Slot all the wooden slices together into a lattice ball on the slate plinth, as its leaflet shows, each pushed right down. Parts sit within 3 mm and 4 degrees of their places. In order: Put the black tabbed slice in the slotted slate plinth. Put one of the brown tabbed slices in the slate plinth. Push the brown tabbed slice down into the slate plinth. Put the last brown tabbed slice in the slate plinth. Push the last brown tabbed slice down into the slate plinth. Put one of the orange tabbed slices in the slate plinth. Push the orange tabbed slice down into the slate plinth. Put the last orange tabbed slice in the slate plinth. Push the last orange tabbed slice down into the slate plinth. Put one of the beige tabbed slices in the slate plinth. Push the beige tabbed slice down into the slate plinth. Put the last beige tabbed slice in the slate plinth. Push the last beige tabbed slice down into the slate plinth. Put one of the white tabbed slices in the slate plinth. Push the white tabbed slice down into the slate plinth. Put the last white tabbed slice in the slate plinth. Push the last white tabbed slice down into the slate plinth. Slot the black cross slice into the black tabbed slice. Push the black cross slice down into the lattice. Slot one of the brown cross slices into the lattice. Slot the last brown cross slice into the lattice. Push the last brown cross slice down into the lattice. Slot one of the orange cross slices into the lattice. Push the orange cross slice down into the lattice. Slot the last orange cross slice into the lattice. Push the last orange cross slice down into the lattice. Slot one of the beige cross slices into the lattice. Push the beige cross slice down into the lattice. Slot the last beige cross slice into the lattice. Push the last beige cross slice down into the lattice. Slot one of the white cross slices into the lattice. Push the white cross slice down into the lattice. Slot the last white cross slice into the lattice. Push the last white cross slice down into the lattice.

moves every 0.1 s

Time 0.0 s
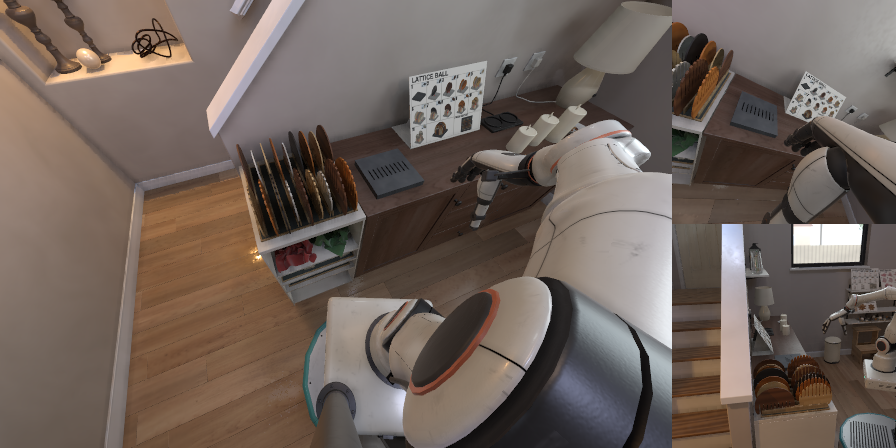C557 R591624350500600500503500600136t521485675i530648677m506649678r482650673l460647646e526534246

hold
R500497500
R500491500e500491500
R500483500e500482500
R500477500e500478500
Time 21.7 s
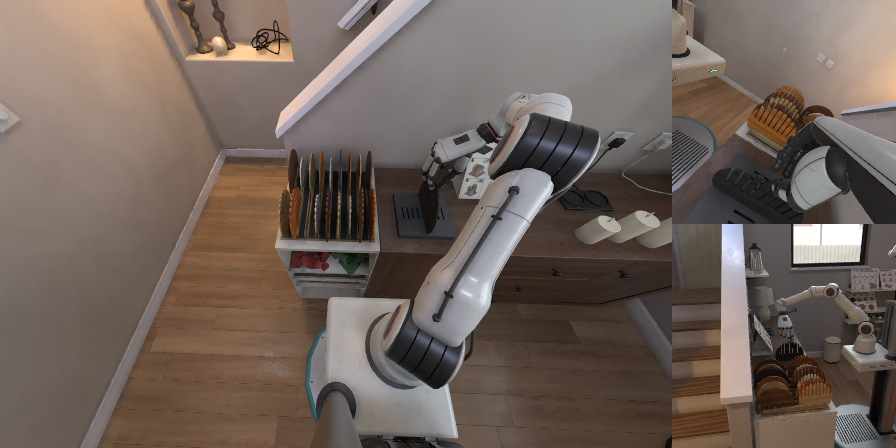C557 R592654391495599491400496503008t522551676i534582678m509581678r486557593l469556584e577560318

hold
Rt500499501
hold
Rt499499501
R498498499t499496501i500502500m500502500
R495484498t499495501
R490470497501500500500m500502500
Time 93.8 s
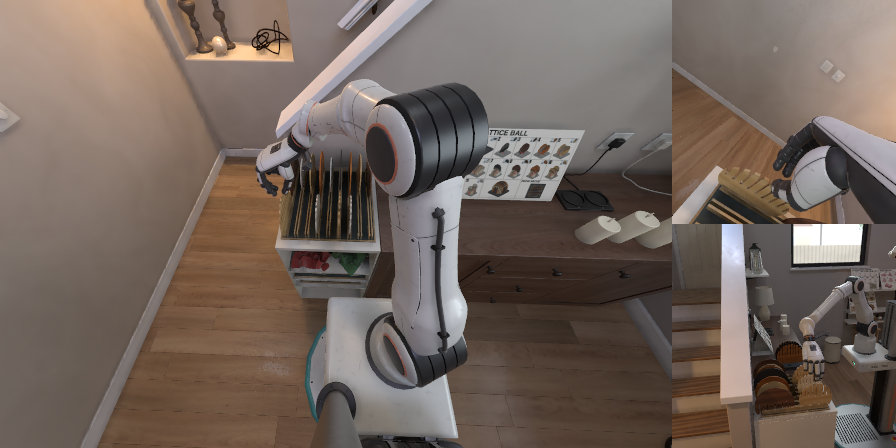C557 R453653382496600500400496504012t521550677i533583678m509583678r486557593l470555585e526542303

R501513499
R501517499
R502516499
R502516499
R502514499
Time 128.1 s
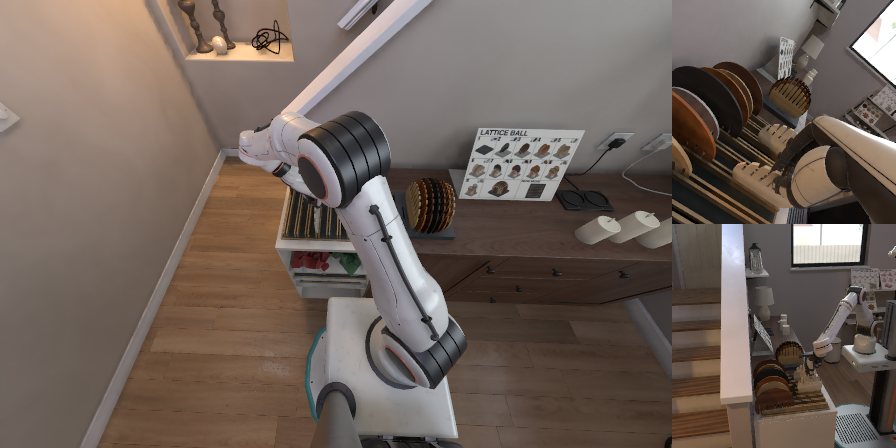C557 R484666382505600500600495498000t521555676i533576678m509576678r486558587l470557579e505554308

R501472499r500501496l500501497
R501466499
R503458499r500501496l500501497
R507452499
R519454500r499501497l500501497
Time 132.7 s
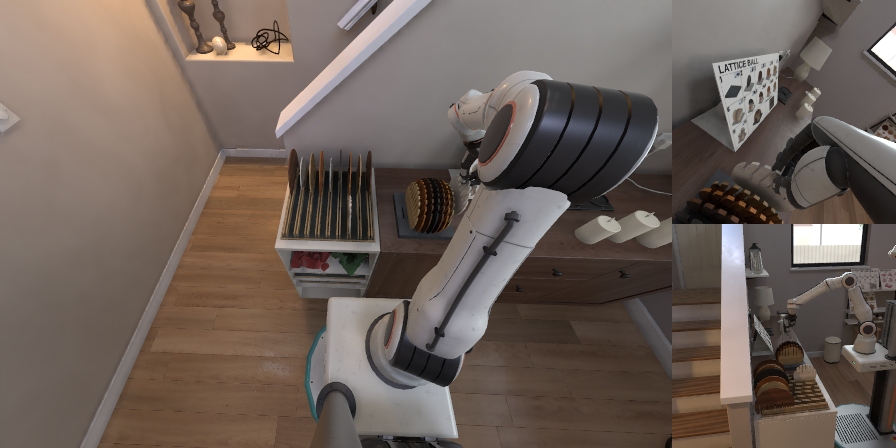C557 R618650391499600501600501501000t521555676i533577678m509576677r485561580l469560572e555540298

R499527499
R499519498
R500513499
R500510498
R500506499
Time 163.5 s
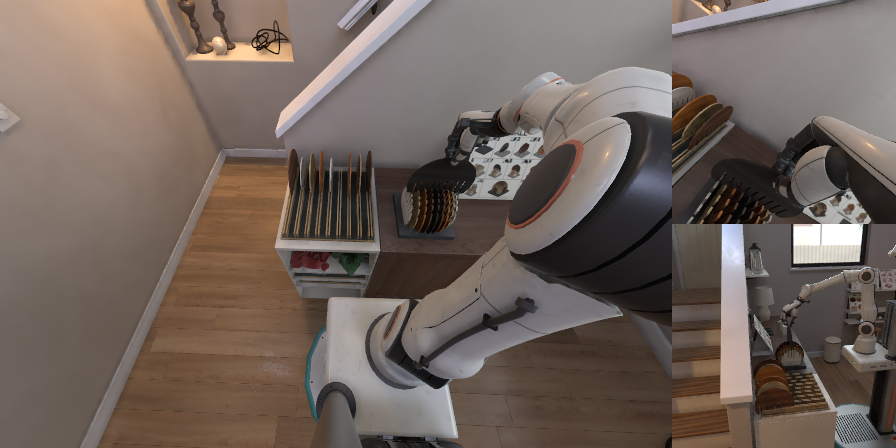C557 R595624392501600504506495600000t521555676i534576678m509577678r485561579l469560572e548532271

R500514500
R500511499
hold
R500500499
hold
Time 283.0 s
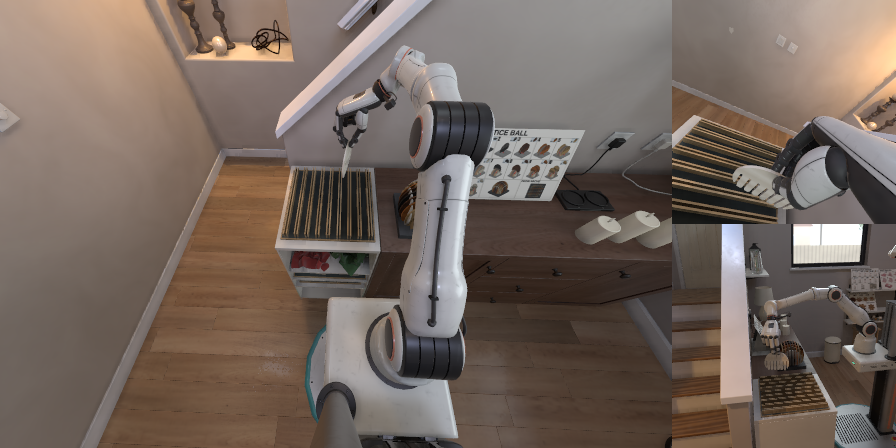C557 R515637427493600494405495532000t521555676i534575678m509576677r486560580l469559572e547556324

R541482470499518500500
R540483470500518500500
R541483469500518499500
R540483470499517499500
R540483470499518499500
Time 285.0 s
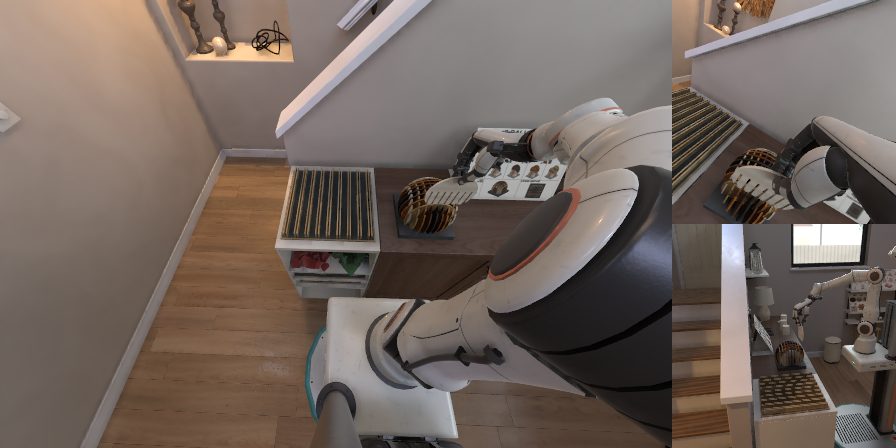C557 R594623370490599505504495600000t521555676i534575678m509576677r486560580l469559572e539531259

R499500501499500499500
hold
R500499500
R500501500
R500507500500500499500
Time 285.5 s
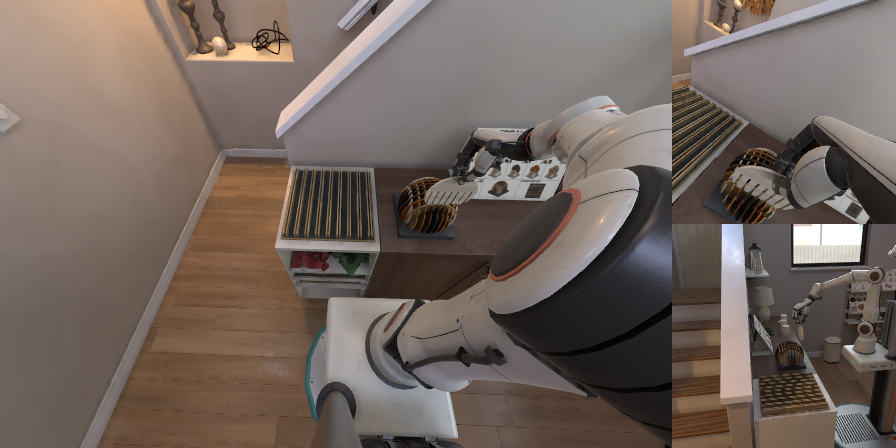C557 R594623370491600504504496600000t521555676i534575678m509576677r486560580l469559572e540531259

R500512500500501499500
R500512501
R500512501500501500500
R500513501500502500500
R500513501t501513496m500495498r499501499
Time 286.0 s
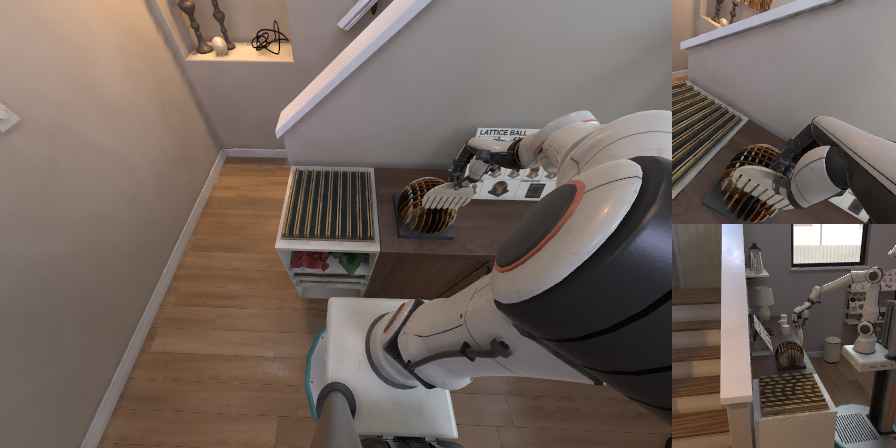C557 R594630370492600504506496600000t521555676i534575678m509576677r486560580l469559572e541531261

R500512500500501499500
R500513500
R500514500
R500515500
R500516500
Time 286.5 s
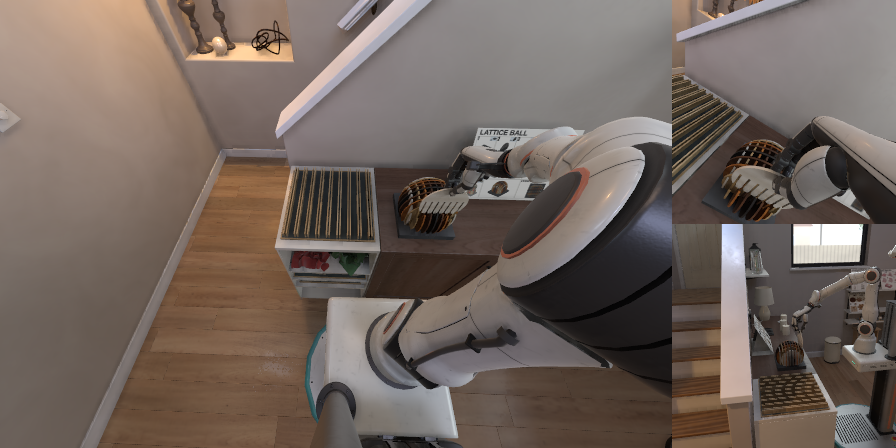C557 R594638371493600504507497600000t521555676i534575678m509577678r485561579l469559572e543531263

R499516499
R500515499
R500514500
R500515500
R499512499
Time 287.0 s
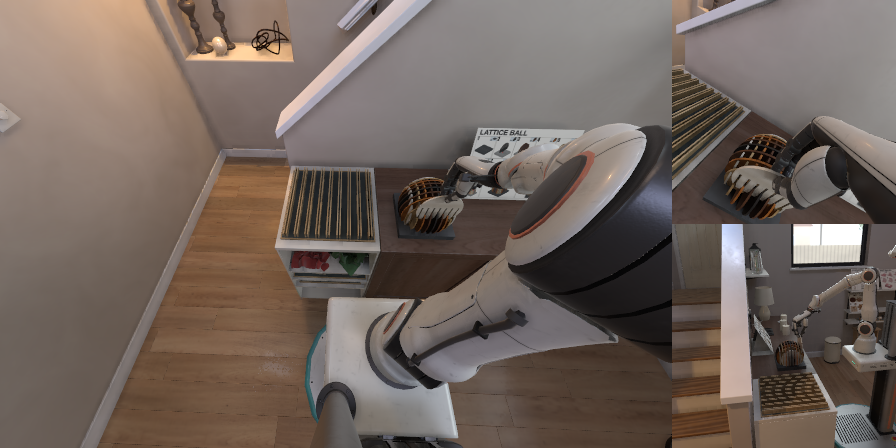C557 R594647371493600504507497600000t521555676i534575678m509577678r485561579l469559572e546531267

R500506499
hold
hold
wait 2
R499499500
R498500501
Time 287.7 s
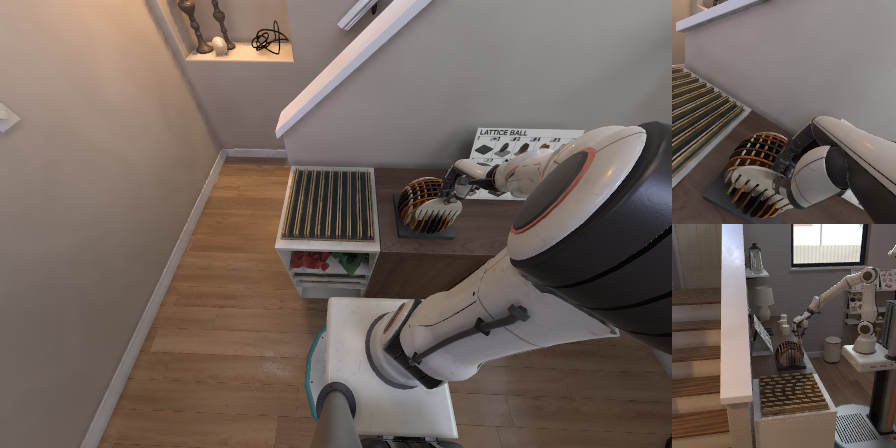C557 R594648371493600504507496600000t521555676i534575678m509577678r485561579l469559572e547531268

R499500501501500500500
hold
R500499499
hold
R500502499
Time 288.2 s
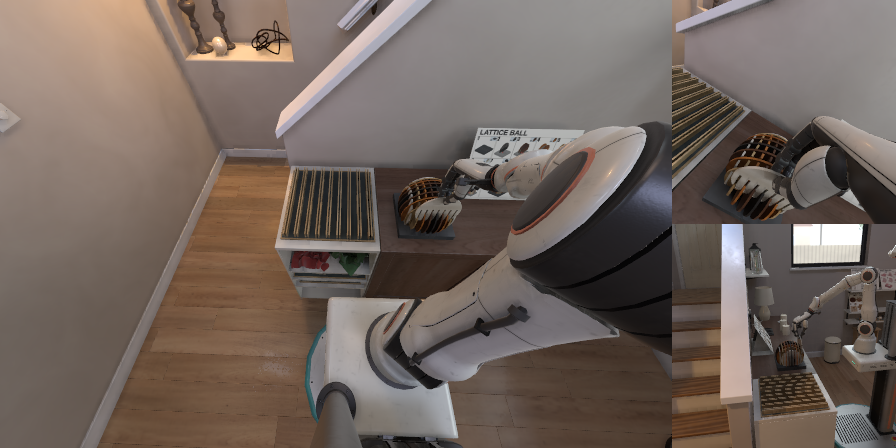C557 R594649371493600505507496600000t521555676i534575678m509577678r485561579l469559572e546531268

R500509499501501500500
R500515499
R500518499501501500500
R500518500
R499515499
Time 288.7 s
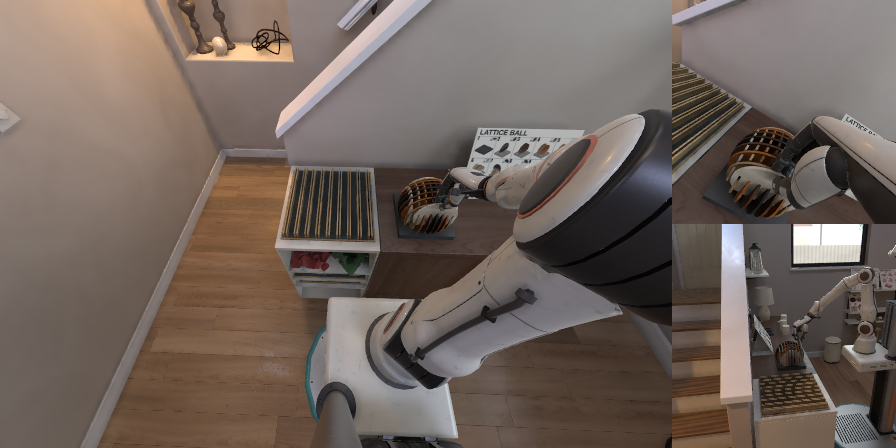C557 R594657371493600506508495600000t521555676i534575678m509577678r485561579l469559572e549532271

R499510499
R500504499
R500500500
hold
hold
Rt501507498i499496499m500497499
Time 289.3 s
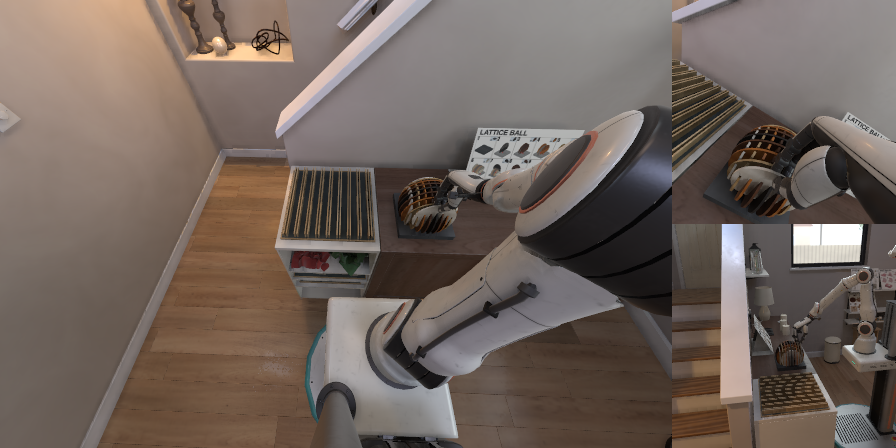C557 R594659371493600506508495600000t521555676i534575678m509577678r485561579l469559572e551532272

Rt500501500i500499500m500499500l500500501
Rt500499500i500501500m500501500l500500501
Rt500499500i500502500m500502500l501500500
Rt500499500i500503500m500503500l501500500
R500500500t500498499i500504500m500504500
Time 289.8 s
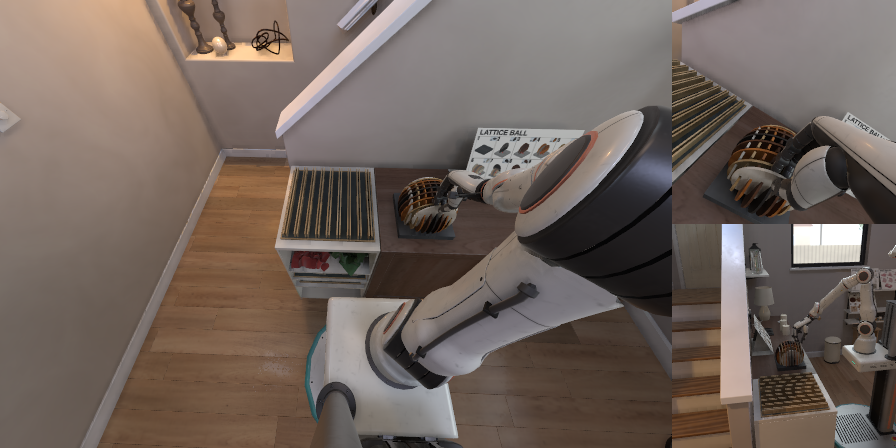C557 R594659371493600506508495600004t521552677i534577678m509578677r485561579l469559572e551532272

Rt500497499i500506500m500506500
Rm500506501
R500500500t501500500i501506501m500506501
Rt500501500i501506501m500505502
Rr501500500l499500500
Rt500501500
Ri501505502m501504502
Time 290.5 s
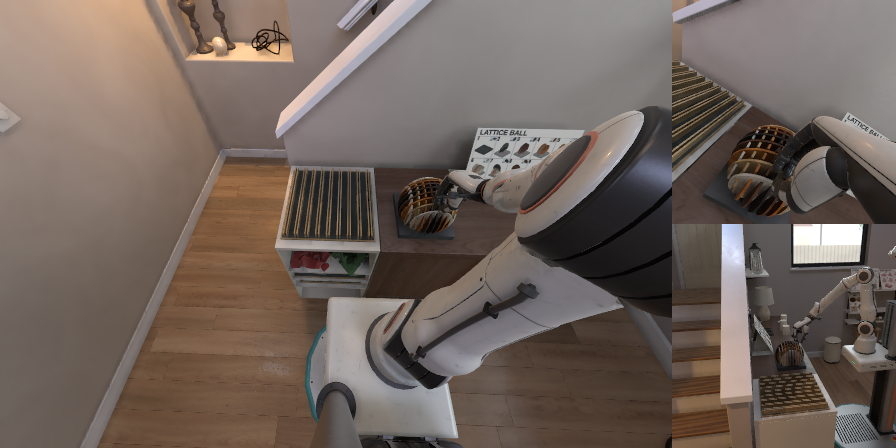C557 R594659371493600506508494599009t521551676i534580677m509582677r486561579l467559572e550532272

Rr499500500l501500500
hold
R499501498502500500500i501505502
R499500491505498499500i501506502m500504502
R499500486507497498500m500503502
R499501485507498497500i500502500r500499502l501499501
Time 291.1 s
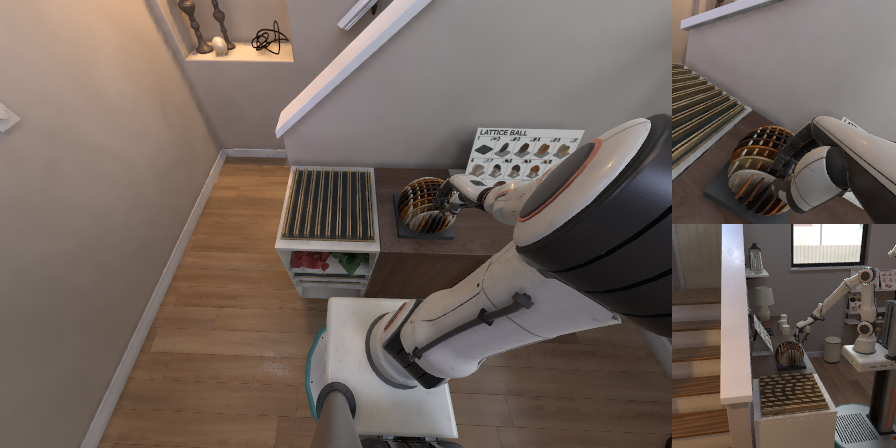C557 R593659367495599514505486599014t521551676i535586679m510586679r485561579l468559572e549531270

R500502489506499497500t500499501i499499499m500498499r500498506l502498504
R500505494503499499500i499498499r500498505l502497508
R501507498r500498509l501499505
R500508500t500499500m499499500l500499502
R499508500i500499500r500499507l500500502
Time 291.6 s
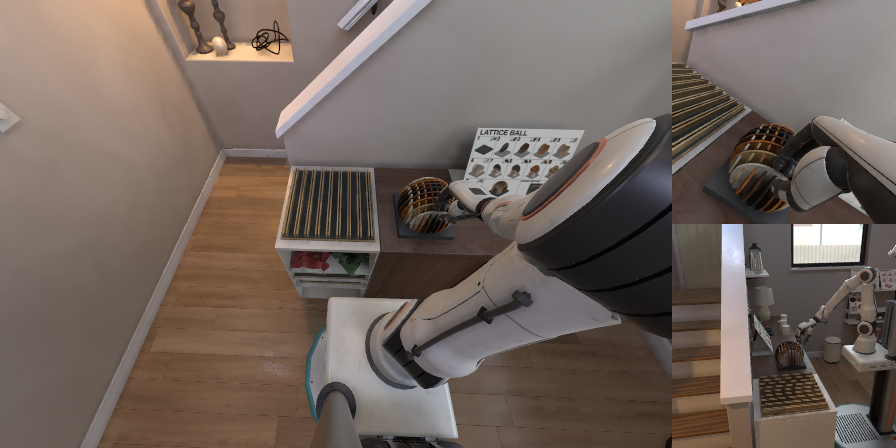C557 R593662365496598518504483598013t521550677i534584678m509584678r486557590l469556579e549531269

R499507500r500500503
R500505500r500500503l501500502
R500503499l501500502
Rl501500502
Rl500500502
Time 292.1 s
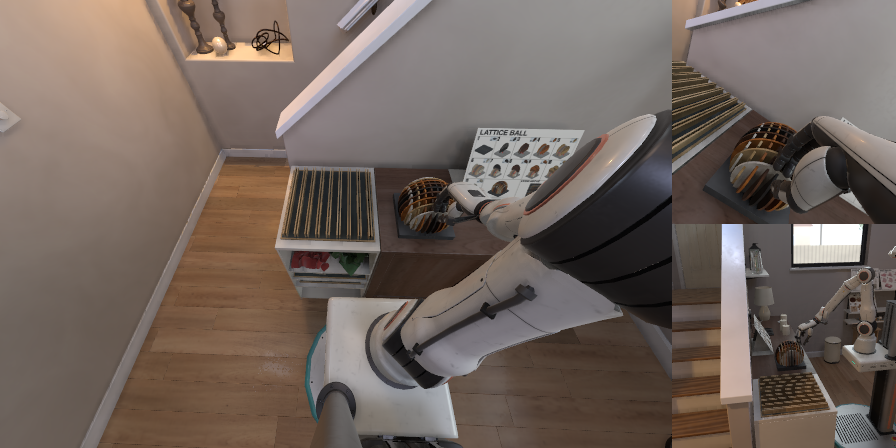C557 R594664365496598518504482598013t521549676i534583678m509583678r486557594l470556583e551532271

Rm501500500
R500497498t500495500i500506500m501506500l501499502
R499486495t500489500i500513499m501513499
R499473495499500500500t500488500i500514499m500514499
R499466498498500500500i500508500m499508500
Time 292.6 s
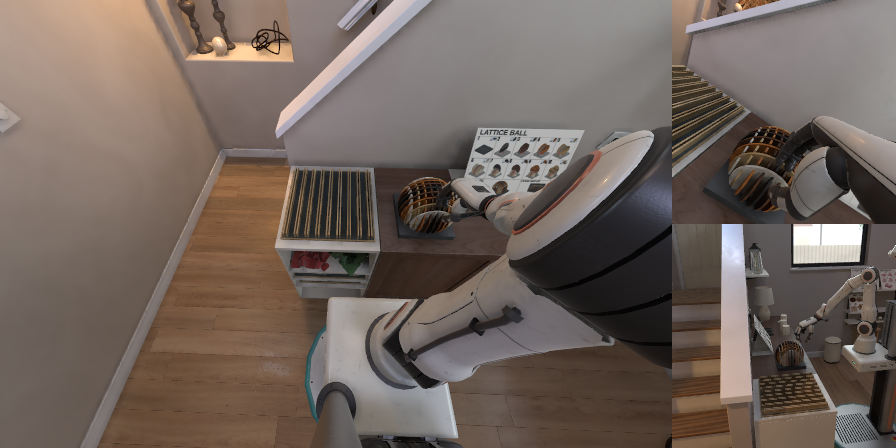C557 R593656364496598517504483598037t521538676i534596677m509597677r486557594l470555585e546531266

R499464503497500499500
R499461509495500499500
R499459512494499499500
R500459514494499499500
R500459514495500499500
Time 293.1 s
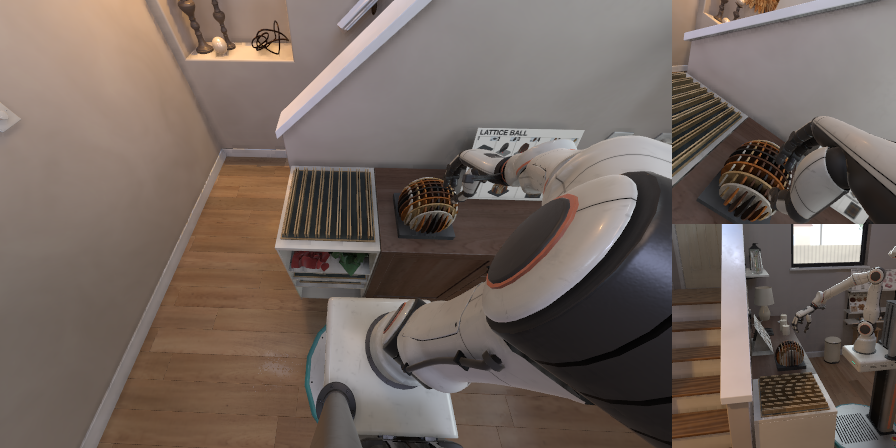C557 R593635369499600509503491600040t521536676i534597678m509597678r486557594l470555585e539531258

R499459514495500499500
R499467511496500499500
R500483505
hold
R500500500500500500500
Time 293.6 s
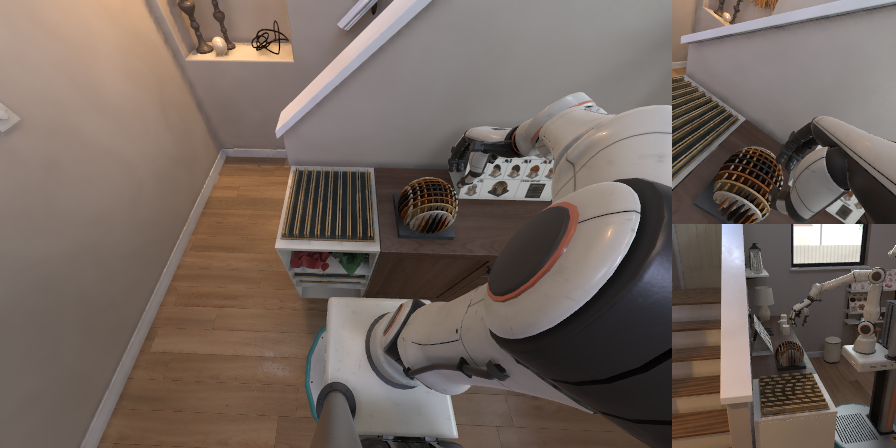C557 R593624372500600504503496600040t521536676i534597678m509597678r486557594l470555585e539531257

R500500500
hold
hold
hold
hold
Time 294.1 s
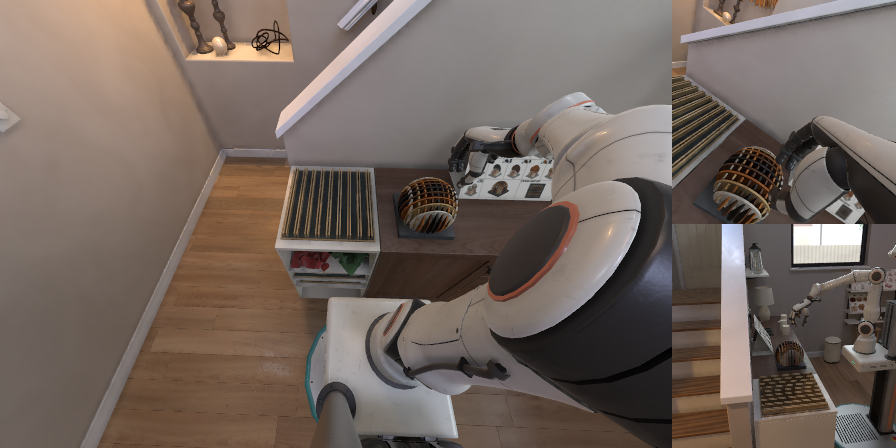C557 R593624372500600504503496600040t521536676i534597678m509597678r486557594l470555585e539531258

hold
hold
hold
